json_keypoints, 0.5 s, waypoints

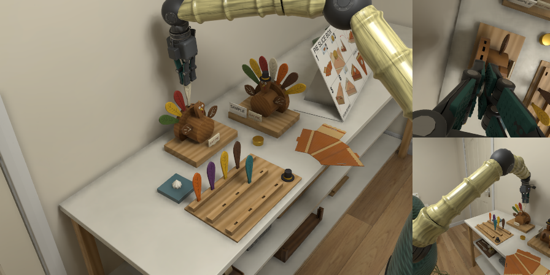R 932 -356 249, -2 -11 -99, -98 18 0, 4. Base. Camera 201 707 966, 43 -68 -60, -86 -51 -4
{"arm": {"points": [934.6, -343.4, 368.2, 943.6, -358.4, 248.8, 919.8, -354.0, 249.0]}, "base": [0.0, 0.0, 0.000]}

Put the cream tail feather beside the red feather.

{"arm": {"points": [934.3, -343.2, 356.5, 941.2, -357.9, 237.2, 921.5, -354.3, 237.3]}, "base": [0.1, 0.0, 0.000]}
